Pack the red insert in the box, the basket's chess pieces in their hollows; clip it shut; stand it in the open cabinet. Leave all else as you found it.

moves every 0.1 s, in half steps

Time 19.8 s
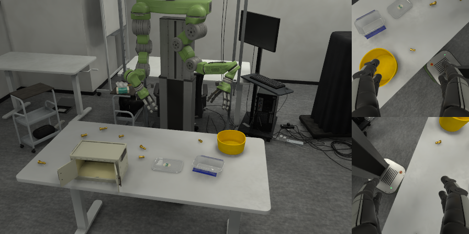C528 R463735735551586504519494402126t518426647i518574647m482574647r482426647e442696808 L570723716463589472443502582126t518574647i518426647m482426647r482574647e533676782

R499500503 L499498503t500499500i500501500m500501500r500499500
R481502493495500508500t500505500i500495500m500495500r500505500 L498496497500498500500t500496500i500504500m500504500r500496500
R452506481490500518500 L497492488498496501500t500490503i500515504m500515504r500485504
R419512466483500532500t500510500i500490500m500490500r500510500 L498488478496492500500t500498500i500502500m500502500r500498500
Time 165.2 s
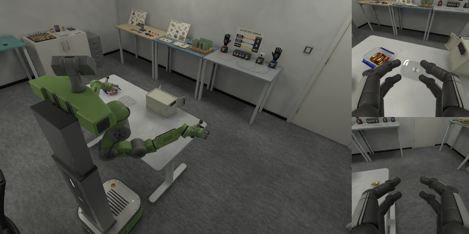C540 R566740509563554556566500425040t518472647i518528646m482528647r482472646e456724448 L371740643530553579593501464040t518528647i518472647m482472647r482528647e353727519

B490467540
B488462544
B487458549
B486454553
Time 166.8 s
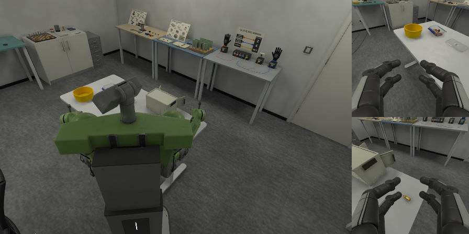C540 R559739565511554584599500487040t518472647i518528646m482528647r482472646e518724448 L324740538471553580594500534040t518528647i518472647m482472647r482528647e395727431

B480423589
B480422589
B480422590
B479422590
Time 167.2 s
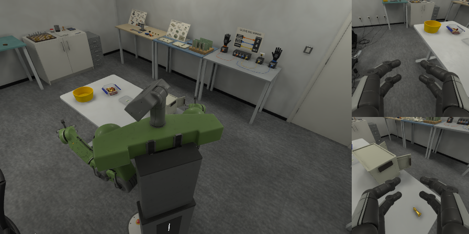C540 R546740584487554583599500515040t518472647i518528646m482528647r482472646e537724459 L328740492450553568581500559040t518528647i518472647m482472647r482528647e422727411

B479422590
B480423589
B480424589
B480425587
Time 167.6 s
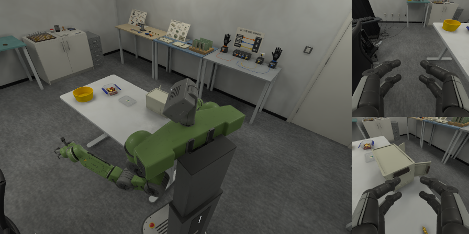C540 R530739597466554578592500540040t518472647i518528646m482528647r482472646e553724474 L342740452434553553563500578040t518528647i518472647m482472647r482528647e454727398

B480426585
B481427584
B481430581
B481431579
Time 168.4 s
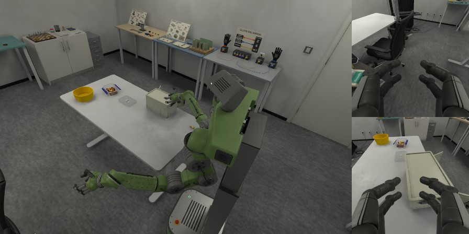C540 R496740609436554555565500576040t518472647i518528646m482528647r482472646e571724508 L390740397417553519523500597040t518528647i518472647m482472647r482528647e514727397

B485446563
B485449560
B486453555
B487456551
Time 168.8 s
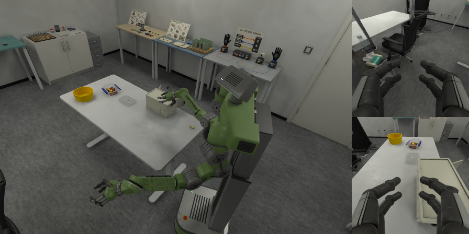C540 R481740609428554543551500586040t518472647i518528646m482528647r482472646e573724522 L413740382415553505506501600040t518528647i518472647m482472647r482528647e536727403

B488460546
B488464542
B490468537
B491473532
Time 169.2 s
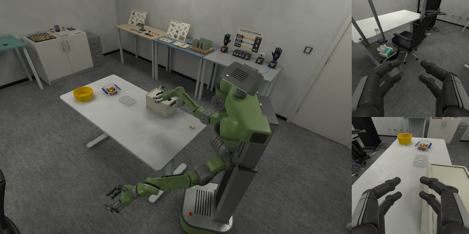C540 R472740608423554534540500592040t518472647i518528646m482528647r482472646e573724533 L432740374415553494494501600040t518528647i518472647m482472647r482528647e551727410

B493478526
B494482522
B496486516
B496490511
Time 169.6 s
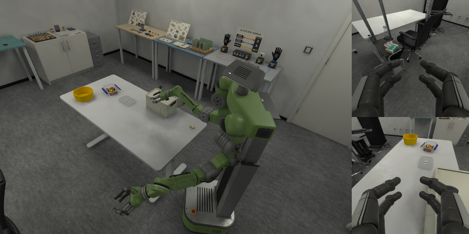C540 R466740607421554529534500594040t518472647i518528646m482528647r482472646e572724539 L442740371416553489487501599040t518528647i518472647m482472647r482528647e559727415

B498495506
B498497504
B495495506
B489490511
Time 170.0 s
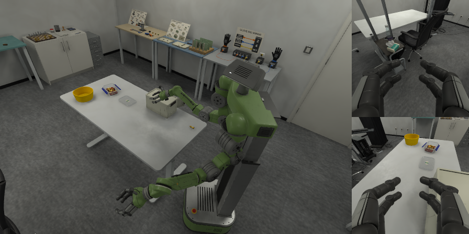C540 R466740606420554528533500594040t518472647i518528646m482528647r482472646e573724540 L444740370416553488486501599040t518528647i518472647m482472647r482528647e561727416

B483485517
B477479523
B471474529
B466469535
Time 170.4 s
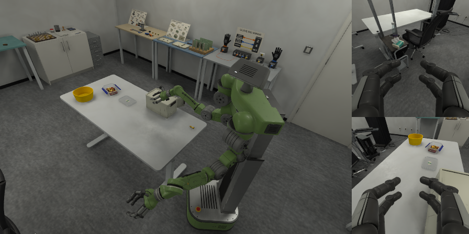C540 R467740604419554523527500596040t518472647i518528646m482528647r482472646e578724545 L461740367417553482479500598040t518528647i518472647m482472647r482528647e575727421

B462464539
B459460544
B456457547
B452454551
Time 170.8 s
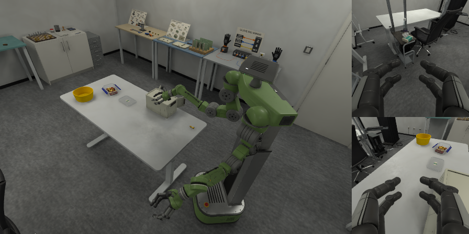C540 R470740601417554513515500599040t518472647i518528646m482528647r482472646e587724556 L493740365420553472468500595040t518528647i518472647m482472647r482528647e599727432

B449451554
B447449556
B446447557
B445446558
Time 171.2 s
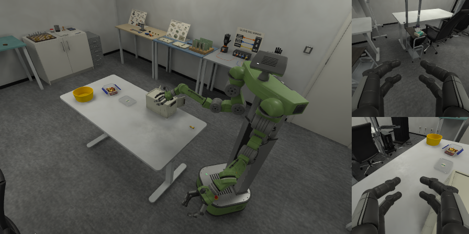C540 R475739598416554500499500600040t518472647i518528646m482528647r482472646e597724571 L534740368425553460453500588040t518528647i518472647m482472647r482528647e628727451

B446446559
B446447558
B447448557
B448449556
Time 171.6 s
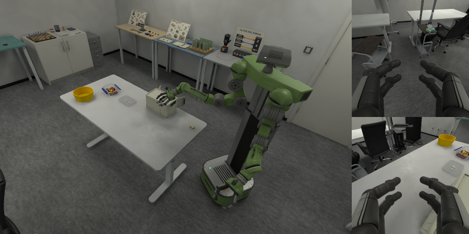C540 R479740595417554486483500598040t518472647i518528646m482528647r482472646e605724589 L576740379433553448439500579040t518528647i518472647m482472647r482528647e655727475

B450452553
B453455549
B456458546
B460461542
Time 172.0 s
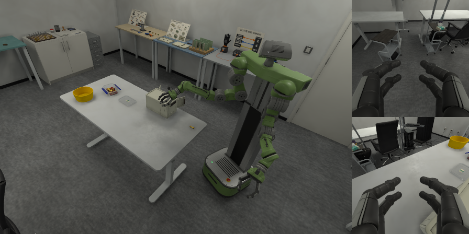C540 R484739594420553474469500595040t518472647i518528646m482528647r482472646e609724606 L611739394441553439429500570040t518528647i518472647m482472647r482528647e675727500

B464466538
B469471533
B474476528
B479481522
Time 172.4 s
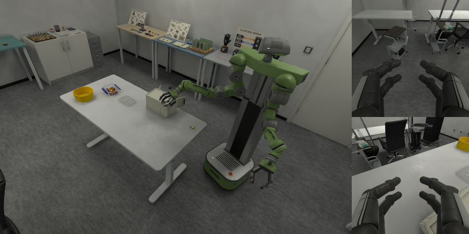C540 R487740593423554466460500591040t518472647i518528646m482528647r482472646e610724617 L633739406447553434422501563040t518528647i518472647m482472647r482528647e686727518

B484486516
B490491510
B495496505
B495498508
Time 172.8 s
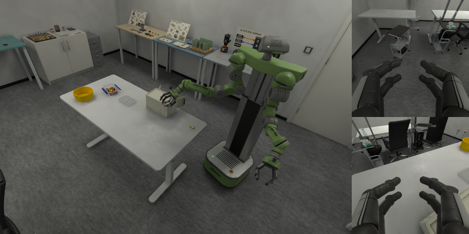C540 R488740593424554463456500590040t518472647i518528646m482528647r482472646e611724621 L640739411449553432420501560040t518528647i518472647m482472647r482528647e690727525

B490497519
B482495534
B475492547
B469490559
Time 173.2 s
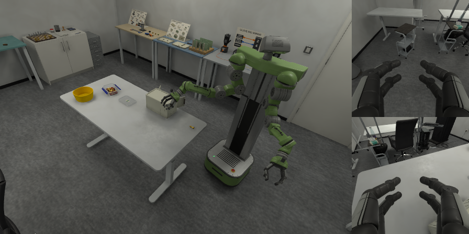C540 R492740581427554457449500586040t518472647i518528646m482528647r482472646e613724621 L659740413456553428415501553040t518528647i518472647m482472647r482528647e700727532

B464487568
B460486574
B458485578
B458485581
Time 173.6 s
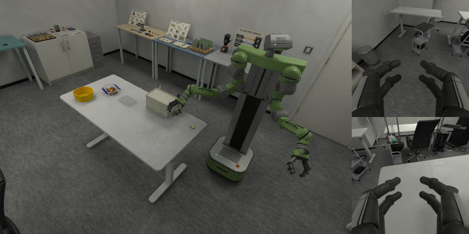C540 R508740559438554443433500574040t518472647i518528646m482528647r482472646e617724621 L705740428471553420406500535040t518528647i518472647m482472647r482528647e721727552

B459485580
B461486575
B464487568
B469489559
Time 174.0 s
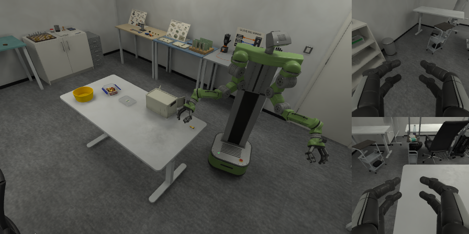C540 R528739538451554431418500558040t518472647i518528646m482528647r482472646e622724622 L749740453489553416401500514040t518528647i518472647m482472647r482528647e737727577

B475492549
B481494536
B488497522
hold
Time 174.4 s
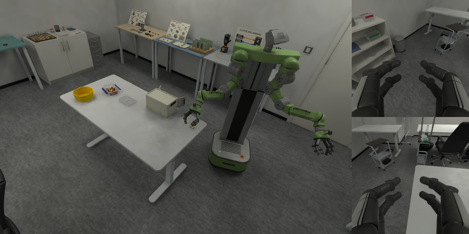C540 R540739530459553426413500548040t518472647i518528646m482528647r482472646e624724623 L769739469498553415400500503040t518528647i518472647m482472647r482528647e744727591

hold
hold
hold
hold
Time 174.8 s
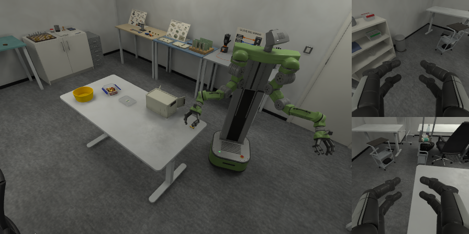C540 R540740529459554426412500548040t518472647i518528646m482528647r482472646e624724623 L770740468498553415400501502040t518528647i518472647m482472647r482528647e744727591

hold
hold
hold
hold
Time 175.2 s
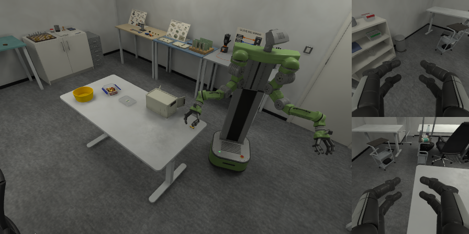C540 R540740529459554426412500548040t518472647i518528646m482528647r482472646e624724623 L770740469498553415400501502040t518528647i518472647m482472647r482528647e744727591

R502504508512490511500t500501500i500499500m500499500r500501500e497512498 Le500498500
R505510516525478525500t500505499i500494499m500494499r500506499
R507516525537466537500t500503500i500498500m500498500r500502500
R509520528544458544500i500498500m500498500r500502500
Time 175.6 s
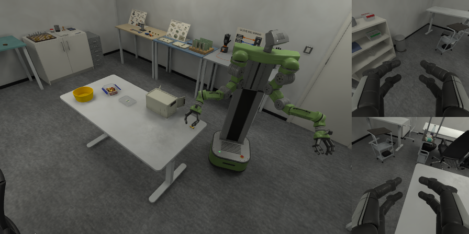C540 R541742532460558429408480534033t518476646i518525646m482524646r482475646e624726623 L770740469498553415400501502040t518528647i518472647m482472647r482528647e744727591

R508522530549456547500t500506498i500492498m500492498r500508498
R508524530550454549500t500504500i500496500m500496500r500504500
R509524528549454547500t500504500i500496500m500496500r500504500
R511526529550452545500t500499501i500500501m500500501r500500501
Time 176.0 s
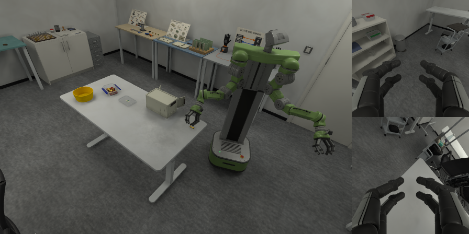C540 R543747538460568438417444492025t518480646i518521646m482520646r482479646e625727624 L770740469498553415400501502040t518528647i518472647m482472647r482528647e744727591

R508522530550448542500t500505499i500492498m500492498r500508498 L501498503
R508524530550444538500t500501500i500499500m500499500r500501500
R508522530549444535500t500506498i500492498m500492498r500508498
R508524530549444535500t500498501i500503502m500503502r500497502
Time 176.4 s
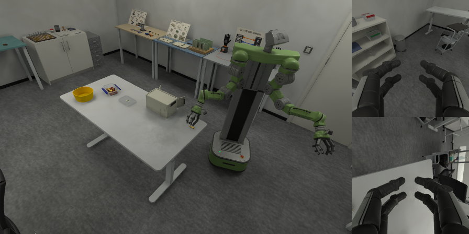C540 R544752543461576447443435449019t518482646i518517645m482517645r482483645e625728624 L770740469498553415400501502040t518528647i518472647m482472647r482528647e744727591

R510524531551442536500m500503501
R511524529550442533500
R509522528549440528500
R508524530547436522500
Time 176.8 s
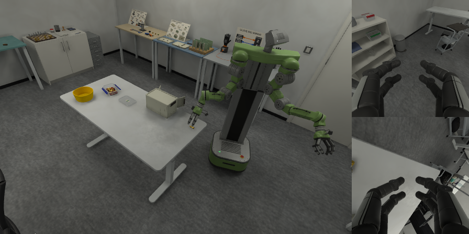C540 R547758550461583461492455411023t518480647i518519647m482519646r482481647e626729624 L770740469498553415400501502040t518528647i518472647m482472647r482528647e744727591

R507524529548434520500
R508524530549434519500
R509524528549436519500
R509524528547434518500
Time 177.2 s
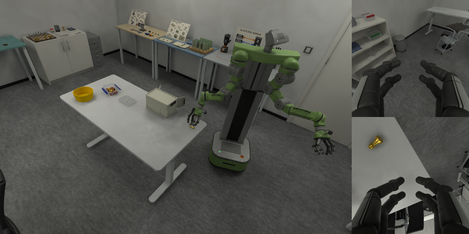C540 R548763556464590473539488409023t518480647i518519647m482519646r482481647e625730623 L770740469498553415400501502040t518528647i518472647m482472647r482528647e744727591

R509524528545432514500
R508524530543430509500
R508524530543430506500
R508524530544430504500
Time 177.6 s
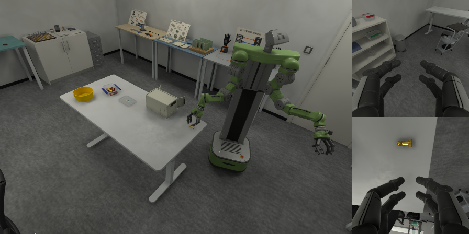C540 R550768562467593485578517439023t518480647i518519647m482519646r482481647e625731622 L770740469498553415400501502040t518528647i518472647m482472647r482528647e744727591

R509524528546430503500
R509524528545430502500
R509526528542430499500
R508526530540428495500
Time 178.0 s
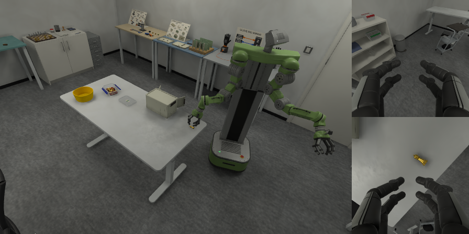C540 R552774568470595499595530492023t518480647i518519647m482519646r482481647e624732621 L770740469498553415400501502040t518528647i518472647m482472647r482528647e744727591

R508524530540428490500
R508524530539428488500
R509524528540428486500
R509524528537430487500
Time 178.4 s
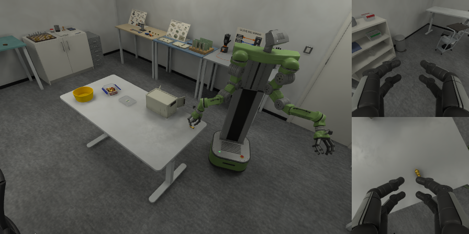C540 R554779574475596512587517547023t518480647i518519647m482519646r482481647e623733620 L770740469498553415400501502040t518528647i518472647m482472647r482528647e744727591

R507520525532438488500
R507516520526452492500
R505510512515472495500
hold
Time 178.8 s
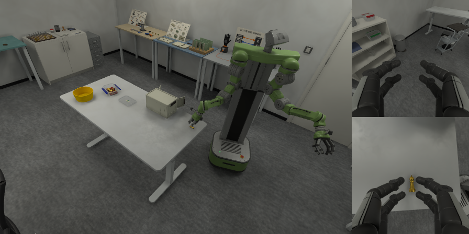C540 R555782578475595521566501575023t518480647i518519647m482519646r482481647e624735620 L770740469498553415400501502040t518528647i518472647m482472647r482528647e744727591

hold
hold
hold
R493524512500500500500e500498504 Le499488502
R488548521e501510507 Le499486502
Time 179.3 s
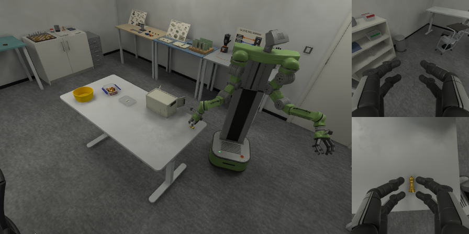C540 R554784579475595521566500576023t518480647i518519647m482519646r482481647e624735620 L770740469498553415400500502040t518528647i518472647m482472647r482528647e744726591

R487554523
R489540515
R493518508
R499506502
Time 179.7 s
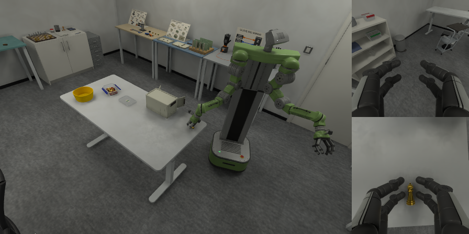C540 R552793582476595521566500576023t518480647i518519647m482519646r482481647e624738621 L770740469498553415400501502040t518528647i518472647m482472647r482528647e744725592

R502500501502500501500
Rt500503500i500496500m500498500r500504500
Rt500505500i500494500m500496500r500506500
Rt500505500m500496500
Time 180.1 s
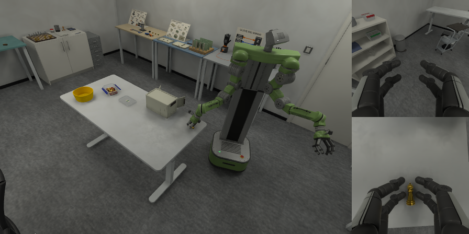C540 R552793582475594522566500576018t518483647i518517647m482518646r482483647e624738621 L770740469498553415400501502040t518528647i518472647m482472647r482528647e744725592

Rt500505500i500494500m500496500r500506500
Rt500505500i500494500m500496500r500506500
Rt500505500i500494500m500496500r500506500
Rt500505500i500494499m500496500r500506499
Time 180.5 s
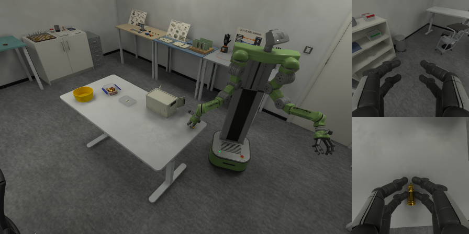C540 R552793582475594522566500576007t518488647i518511647m482514646r482488647e624738621 L770740469498553415400501502040t518528647i518472647m482472647r482528647e744725592

Rt500505500i500494499m500501500r500501499
Rt500505500m500501500
Rt500502499i500497499m500495499r500506498
Rt500505497i500491496m500488496r500512496
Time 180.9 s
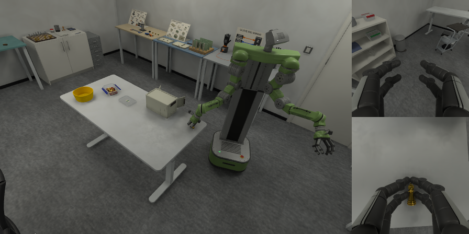C540 R552793582475594522566500576000t518493647i518507647m482514647r482489647e624738621 L770740469498553415400501502040t518528647i518472647m482472647r482528647e744725592

Rt500502498i500495498m500493498r500507498
Ri500496498
hold
Rt500502499
R499498502
R499486502
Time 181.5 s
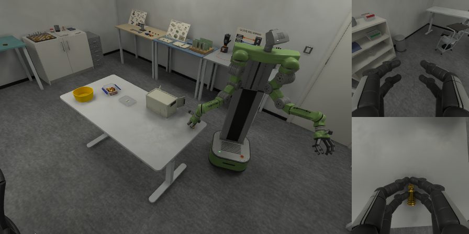C540 R552793582475594522566500576000t518492646i518505646m482513647r482490647e624738621 L770740469498553415400501502040t518528647i518472647m482472647r482528647e744725592

R500472500497502501500
R498460495489518503500
R496458486480538507500
R496462479471556511500
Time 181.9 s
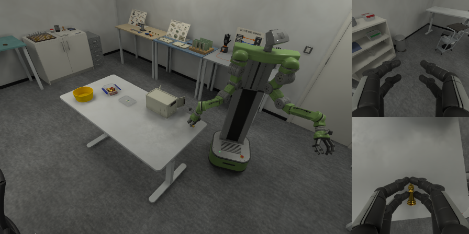C540 R552786580476595518574506567000t518492646i518505646m482513647r482490647e623735621 L770740469498553415400501502040t518528647i518472647m482472647r482528647e744725592

R494468474464566514500
R494470474460570514500
R493470471460572514500
R495470472460572510500
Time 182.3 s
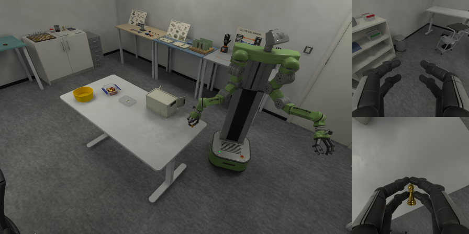C540 R550780574472596505594527520000t518492646i518505646m482513647r482490647e624733622 L770740469498553415400501502040t518528647i518472647m482472647r482528647e744725592

R493470471459572507500
R492470473457572503500
R494472474457572499500
R494470474455570498500
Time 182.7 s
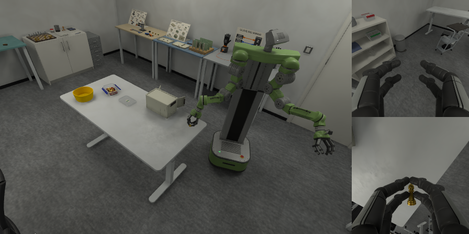C540 R549774568469595492589527464000t518492646i518505646m482513647r482490647e625731623 L770740469498553415400501502040t518528647i518472647m482472647r482528647e744725592

R494472474456570496500
R492472473456570496500
R493472471456570493500
R493470471453568489500
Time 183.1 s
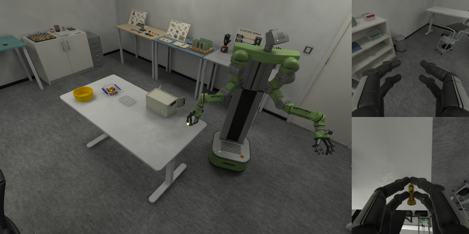C540 R547768561465591480560505420000t518492646i518505646m482513647r482490647e625730623 L770740469498553415400501502040t518528647i518472647m482472647r482528647e744725592

R494470474452566484500
R494470474452566480500
R494472474452564480500
R492472473452564480500
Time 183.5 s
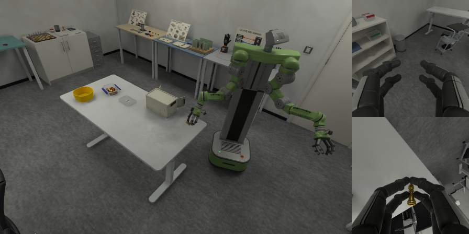C540 R546762555464587467516470406000t518492646i518505646m482513647r482490647e625728624 L770740469498553415400501502040t518528647i518472647m482472647r482528647e744725592

R494472474452564480500
R495472472452564475500
R495472472451560470500
R492470473451558465500
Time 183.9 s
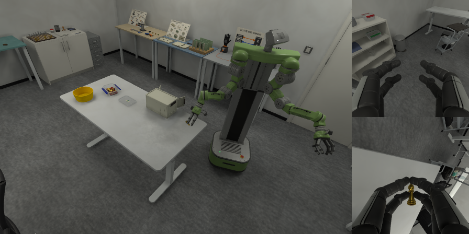C540 R545757548461580455469443424000t518492646i518505646m482513647r482490647e626727625 L770740469498553415400501502040t518528647i518472647m482472647r482528647e744725592

R492472473449556464500
R492470473449556464500
R494472474449556464500
R494470474450554462500
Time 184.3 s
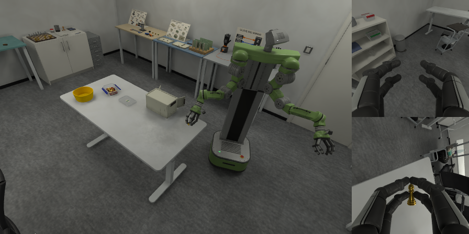C540 R543751542460572444430436467000t518492646i518505646m482513647r482490647e626726625 L770740469498553415400501502040t518528647i518472647m482472647r482528647e744725592

R495472472450550458500
R493470471451546453500
R492472473450544451500
R492472473450544451500
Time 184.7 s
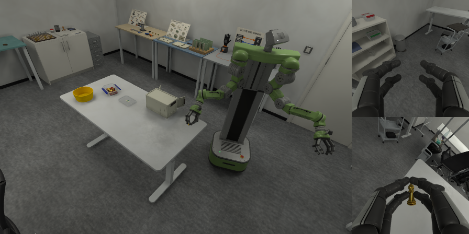C540 R542745536461564433409460514000t518492646i518505646m482513647r482490647e624725624 L770740469498553415400501502040t518528647i518472647m482472647r482528647e744725592

R494474474451544453500
R495476476456538459500
R498482483468530468500
R499488493480516482500
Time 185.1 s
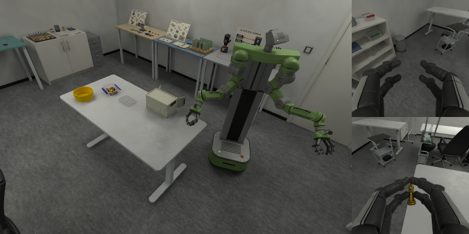C540 R541741531460555426410493543000t518492646i518505646m482513647r482490647e624724624 L770740469498553415400501502040t518528647i518472647m482472647r482528647e744725592

R501494498492506493500
hold
hold
hold
hold
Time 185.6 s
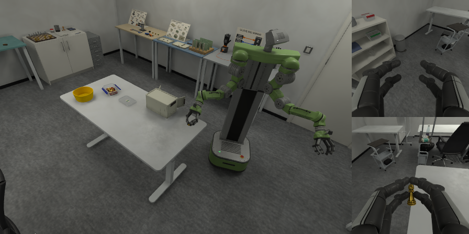C540 R541740530460553425412501548000t518492646i518505646m482513647r482490647e624724624 L770740469498553415400501502040t518528647i518472647m482472647r482528647e744725592

B500496498
B499490496
B497482492
B496474489
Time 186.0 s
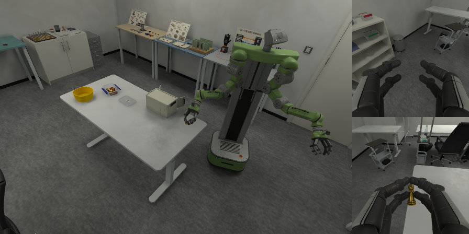C540 R535739534458553426413500549000t518492646i518505646m482513647r482490647e621724626 L763740469497553415400500504040t518528647i518472647m482472647r482528647e740725592

B495466485
B494459483
B493453480
B492447477
